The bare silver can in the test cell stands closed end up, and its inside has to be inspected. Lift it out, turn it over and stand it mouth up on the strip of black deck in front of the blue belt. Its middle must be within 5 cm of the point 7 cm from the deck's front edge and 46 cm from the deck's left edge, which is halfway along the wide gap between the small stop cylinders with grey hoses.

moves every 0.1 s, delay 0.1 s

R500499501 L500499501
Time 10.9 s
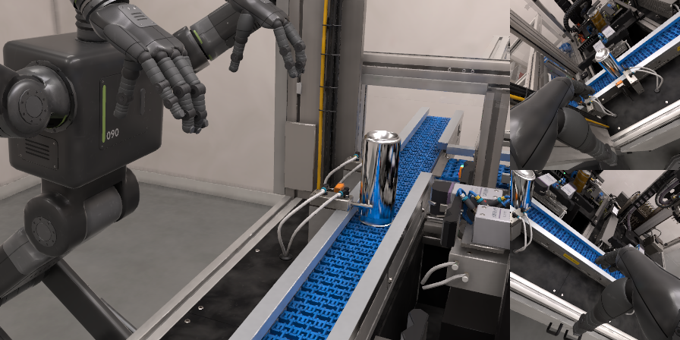C519 R467540422500600500590500456096t515488623i521606624m504606625r487607622l472604602e369502410 L502538499500600500410500543096t515512623i521394624m504394625r487393622l472396602e517504578

R501500500504500498500t500506501i500494501m500494500r500494500l500496502
R503502499510499494500t500508501i500492501m500495500
R507505497520498488500t500511503i500494502m500495500r500494500l500495502
R512509496532497481500t500503500i500498500r500499500l500502499
R519514495540496476500t500502500i500497500m500495500r500496500l500499501
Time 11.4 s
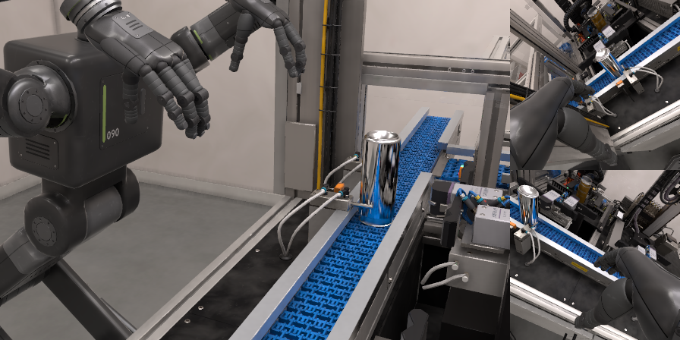C519 R469541422512597520591498458088t515497625i521599626m504601625r488600622l472599605e368511405 L502538499500600500410500543096t515512623i521394624m504394625r487393622l472396602e517504578

R526518497545496473500t500505500i500497500m500498500l500497502
R532520501544497475500t500518501i500494500m500495500
R537520506541498478500t500499500i500507498m500498500l500501500
R541519508535500481500l500499500e521562503
R545519511531501484500e537573507
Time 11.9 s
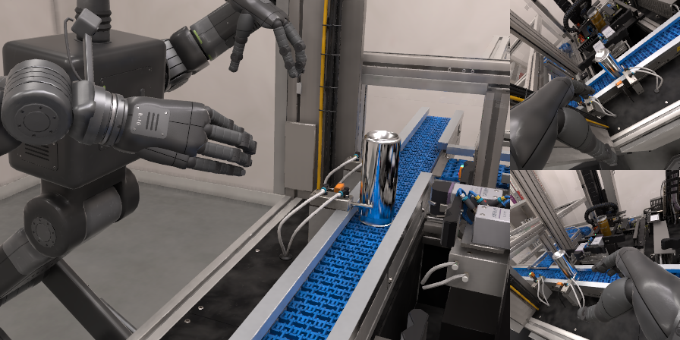C519 R488550424544539581589488457078t515502626i521593628m504596625r488597622l472597606e372565395 L502538499500600500410500543096t515512623i521394624m504394625r487393622l472396602e517504578

R550519515527501488500t500496499 L500500501
R553518518522501491500
R557517521517502495500i500505498
R560516524513502498500t500510501i500503499m500497500
R558514524508502502500t500500499i500506498m500501500
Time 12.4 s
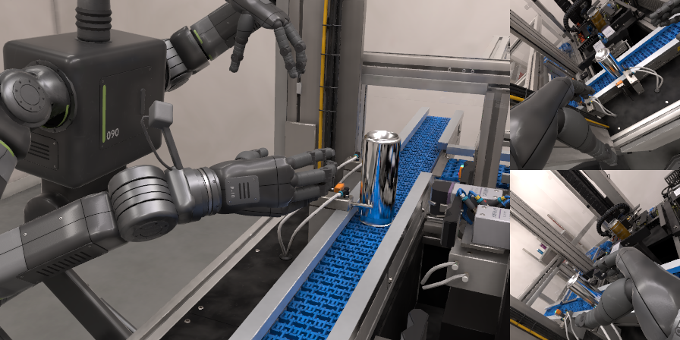C519 R513557432548501588587492452083t515498625i521595627m504596625r488597622l473593608e394589400 L502538499500600500410500543096t515512623i521394624m504394625r487393622l472396602e517504578

R555513524504502505500t500498499i501504498m500501500
R543508518501503505500t500495499
R529505512499502504500
R515502505498502503500i500504498
R505500501i500504498
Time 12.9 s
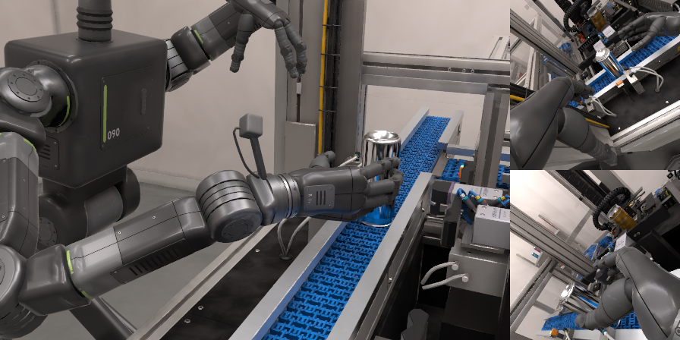C519 R536562441550499587587500450083t515498624i521595627m504596625r488597622l473593608e417592404 L502538499500600500410500543096t515512623i521394624m504394625r487393622l472396602e517504578

Rt500504501i500507498m500499500
Rt500512501i500503499m500497500
Rt500499500i500504498m500499500
R500499501m500501500
Ri500504498
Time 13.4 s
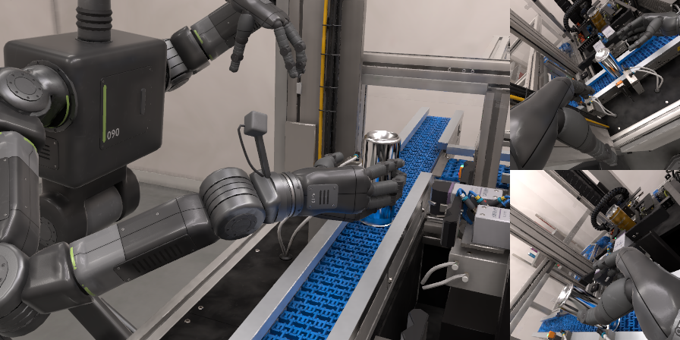C519 R537562441551500586586500449079t515501625i521595627m504595625r488597622l473593608e419591404 L502538499500600500410500543096t515512623i521394624m504394625r487393622l472396602e517504578

Ri500504498
R499498502i500504498
Ri500505498
Rt500506501i500506499m500498500
Rt501512501i500503499m500497500
Rt501515501i500499500m500496500
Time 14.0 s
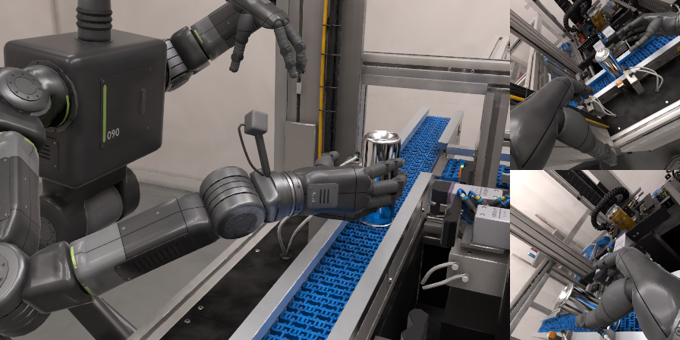C519 R537562441551500586586500449081t515501625i521598627m504595625r488597622l473594608e419591404 L502538499500600500410500543096t515512623i521394624m504394625r487393622l472396602e517504578

R500499503t500508500m500498500
R505501511t499489499i501502499m500503500
R511502521t499493499i500502499m500497500r500497500l500498501
R516504529i500496499r500495500
R517504531t500499500i500500499m500499500l499500500
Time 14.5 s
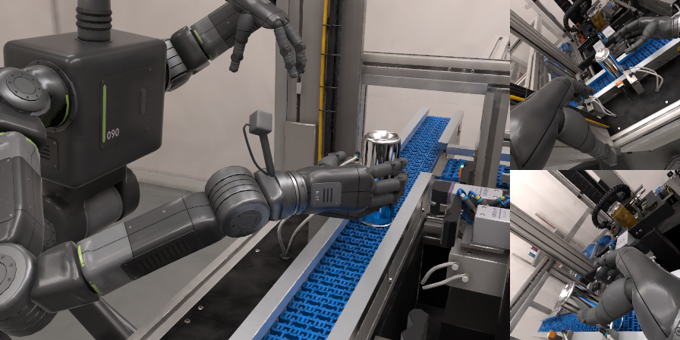C519 R539563445551500586586500449078t515503625i521598626m504594625r488596622l473593608e421592405 L502538499500600500410500543096t515512623i521394624m504394625r487393622l472396602e517504578

R515505529t500503500i500499500m500499500r500496500l499500500
R512504524t501500500i500499500l500501500
R509503518t500501500i500495500l500501500
R505501512i500496500
Ri500497500
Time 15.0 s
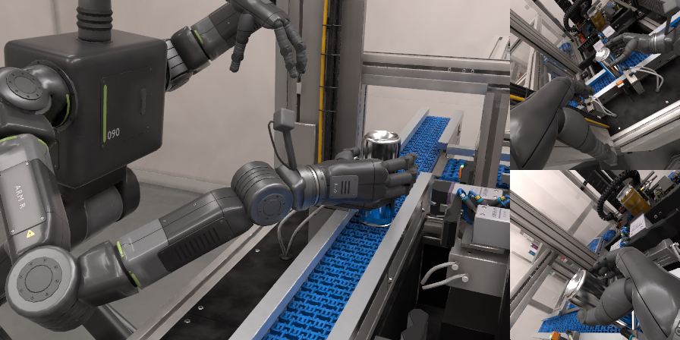C519 R547566458551500586586500449072t515505625i521593626m504590625r488590622l472592608e431596412 L502538499500600500410500543096t515512623i521394624m504394625r487393622l472396602e517504578

R500499502t500503500i500501500m500499500
Ri500501500
Ri500496500m500496500r500496500l500498501
Rt500503500i500496500m500495500r500495500l500495501
Rt500503500m500495500r500495500
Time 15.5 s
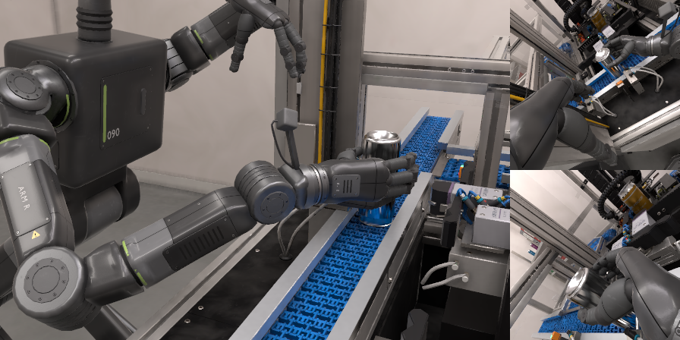C519 R548566460551500586586500449068t515507625i521591626m504589625r488590622l472591609e432597414 L502538499500600500410500543096t515512623i521394624m504394625r487393622l472396602e517504578

Rt500503500i500496500m500495500r500495500l500496500
Rt500503500m500495500r500495500l500497499
Rt500503500i500496500m500495500r500495500l500497500
Rt500503500i500496500m500495500r500495500l500496500
Rt500499500i500496500m500495500r500495500l500495500
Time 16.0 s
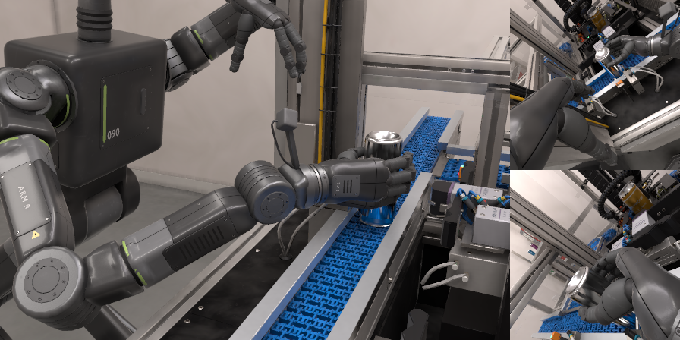C519 R548566460551500586586500449057t515511625i521584626m504580625r488581622l472583609e432597413 L502538499500600500410500543096t515512623i521394624m504394625r487393622l472396602e517504578

Ri500496500m500501500r500495500
Ri500496500r500501500l500496500
Ri500495500m500502500l500495500
Rt500500499i500495500l500495500
Ri500498500l500495500
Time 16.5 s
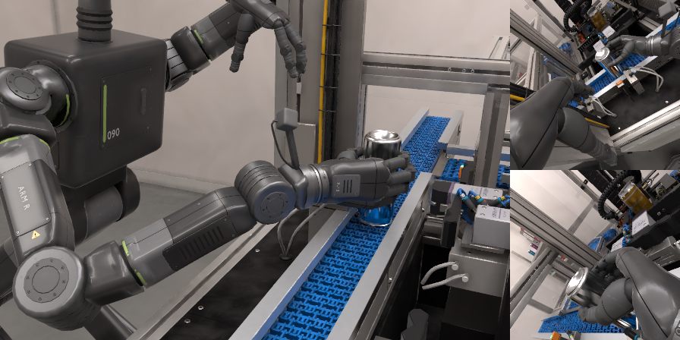C519 R548566460551500586586500449056t515509625i521579626m504580625r488579622l472576609e432597413 L502538499500600500410500543096t515512623i521394624m504394625r487393622l472396602e517504578

Rt500505500m500499500r500499500l500501500
R499497501
R499493501t500507500i500498499m500497499l500502500
R499486501t500504500i500496499
R500477502m500498500l500499500
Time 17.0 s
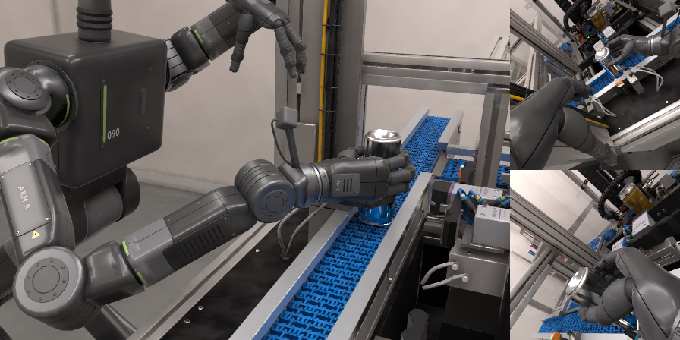C519 R548564460551500586586500449053t515510624i521578625m504579625r488579622l472575609e433596413 L502538499500600500410500543096t515512623i521394624m504394625r487393622l472396602e517504578

R500470502t500504500
R499466502
R499468501
R498474500
R497482500
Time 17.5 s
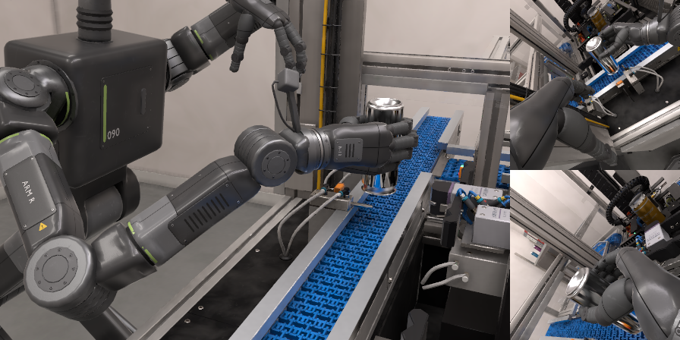C519 R548550460551500586586500449053t515510624i521578625m504578625r488579622l472574609e438591412 L502538499500600500410500543096t515512623i521394624m504394625r487393622l472396602e517504578

R497491500
hold
hold
R499499500501500500500
R497500500504499501500
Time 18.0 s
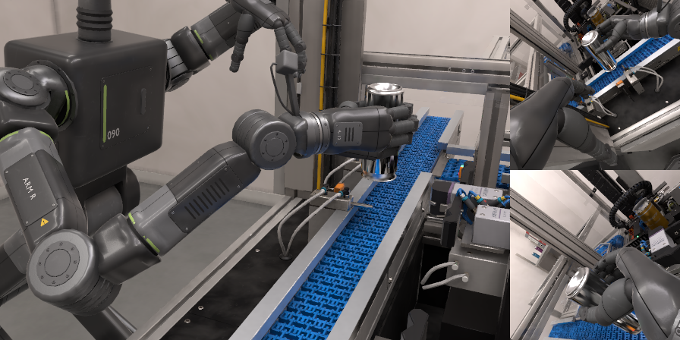C519 R547547460551500586586500449053t515510624i521578625m504578625r488579622l472574609e438590412 L502538499500600500410500543096t515512623i521394624m504394625r487393622l472396602e517504578

R495500499508499504500
R491501496514499507500
R488501494521499511500
R483502492529499514500
R479502492534500516500
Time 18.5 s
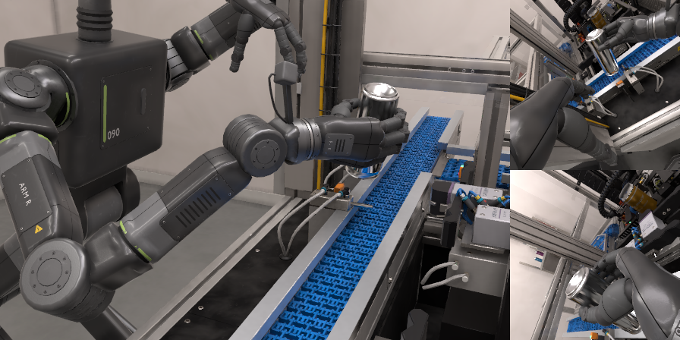C519 R543547458551485585585523453053t515510624i521578625m504578625r488579622l472574609e435593413 L502538499500600500410500543096t515512623i521394624m504394625r487393622l472396602e517504578

R475504490537501517500
R472504488537501517500
R469505485537502517500t501504500
R467505483536503516500e474523511
R466507483535504515500e473523513
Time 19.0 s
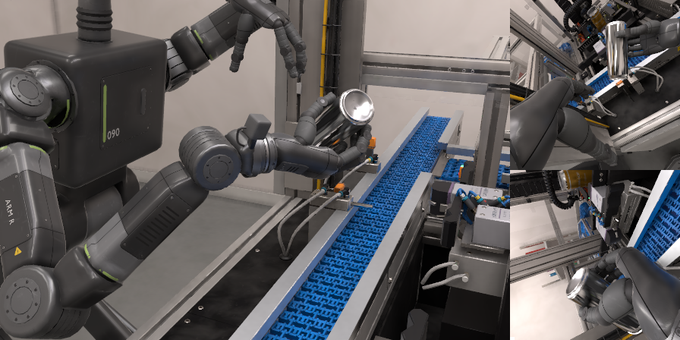C519 R530548450562452561570569483053t515510624i521578625m504578625r488579622l472574609e425604417 L502538499500600500410500543096t515512623i521394624m504394625r487393622l472396602e517504578

R466508483535504515500e473521514
R467510483534504514500
R469512483533505513500
R470514483533506513500
R471516482534506512500
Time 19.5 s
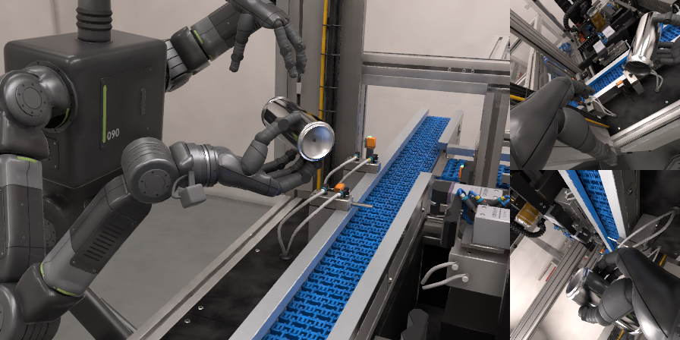C519 R512555438581444517550581530053t515510624i521578625m504578625r488579622l472574609e408616426 L502538499500600500410500544096t515512623i521394624m504394625r487393622l472396602e517504578

R473518482533506511500
R475520482532506510500
R476521482532506509500
R478523481531507508500
R479525480531507507500
